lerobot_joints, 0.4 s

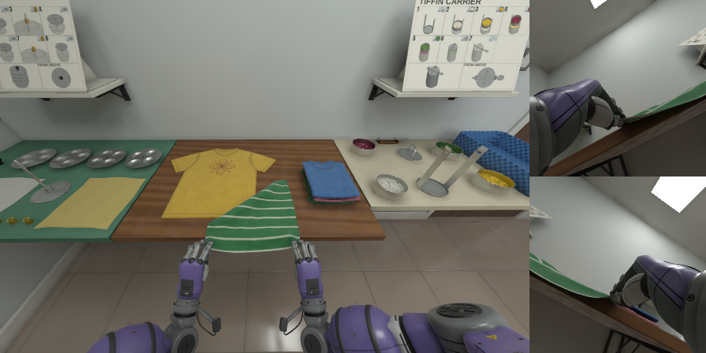R joints 55 31 -107 83 -87 -100 132, 430 -97 808, 97 10 -22, 22 0 98, 0, tips 14 44 123, 22 50 126, 4 47 125, -13 47 121. L joints 35 41 -76 85 -104 -85 141, 428 175 809, 97 -8 -21, -21 0 -98, 0, tips 12 -43 125, 22 -50 126, 3 -50 125, -13 -47 122. Torso joints 441. Base. Head 0 42. Camera 166 0 1331, 74 0 -67, 0 -100 0
{"right_j1.pos": 54.6, "right_j2.pos": 31.2, "right_j3.pos": -106.7, "right_j4.pos": 83.3, "right_j5.pos": -86.6, "right_j6.pos": -99.8, "right_j7.pos": 131.9, "right_grip.pos": 0, "right_thumb_x.pos": 14.0, "right_thumb_y.pos": 44.2, "right_thumb_z.pos": 123.5, "right_index_x.pos": 21.5, "right_index_y.pos": 50.0, "right_index_z.pos": 125.6, "right_middle_x.pos": 3.8, "right_middle_y.pos": 47.2, "right_middle_z.pos": 125.0, "right_ring_x.pos": -12.7, "right_ring_y.pos": 46.9, "right_ring_z.pos": 121.5, "left_j1.pos": 35.0, "left_j2.pos": 41.3, "left_j3.pos": -76.5, "left_j4.pos": 84.7, "left_j5.pos": -104.2, "left_j6.pos": -84.7, "left_j7.pos": 141.3, "left_grip.pos": 0, "left_thumb_x.pos": 12.4, "left_thumb_y.pos": -43.1, "left_thumb_z.pos": 124.8, "left_index_x.pos": 21.7, "left_index_y.pos": -49.9, "left_index_z.pos": 125.5, "left_middle_x.pos": 3.0, "left_middle_y.pos": -50.3, "left_middle_z.pos": 125.1, "left_ring_x.pos": -12.6, "left_ring_y.pos": -46.6, "left_ring_z.pos": 121.8, "t1.pos": 440.8, "forward.pos": 0.0, "left.pos": 0.0, "turn_left.pos": 0.0, "pan.pos": 0.1, "tilt.pos": 42.1}

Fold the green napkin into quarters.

{"right_j1.pos": 57.4, "right_j2.pos": 36.7, "right_j3.pos": -105.6, "right_j4.pos": 96.0, "right_j5.pos": -81.0, "right_j6.pos": -93.8, "right_j7.pos": 126.0, "right_grip.pos": 0, "right_thumb_x.pos": 21.5, "right_thumb_y.pos": 83.6, "right_thumb_z.pos": 97.9, "right_index_x.pos": 18.2, "right_index_y.pos": 23.7, "right_index_z.pos": 111.1, "right_middle_x.pos": 5.6, "right_middle_y.pos": 34.4, "right_middle_z.pos": 117.2, "right_ring_x.pos": -12.6, "right_ring_y.pos": 47.1, "right_ring_z.pos": 121.5, "left_j1.pos": 35.3, "left_j2.pos": 47.2, "left_j3.pos": -75.3, "left_j4.pos": 97.2, "left_j5.pos": -96.1, "left_j6.pos": -77.4, "left_j7.pos": 134.2, "left_grip.pos": 0, "left_thumb_x.pos": 21.3, "left_thumb_y.pos": -87.1, "left_thumb_z.pos": 98.2, "left_index_x.pos": 17.8, "left_index_y.pos": -24.3, "left_index_z.pos": 111.5, "left_middle_x.pos": 5.1, "left_middle_y.pos": -37.8, "left_middle_z.pos": 118.0, "left_ring_x.pos": -12.6, "left_ring_y.pos": -47.3, "left_ring_z.pos": 121.6, "t1.pos": 440.9, "forward.pos": -0.1, "left.pos": 0.1, "turn_left.pos": 0.0, "pan.pos": 0.1, "tilt.pos": 42.1}
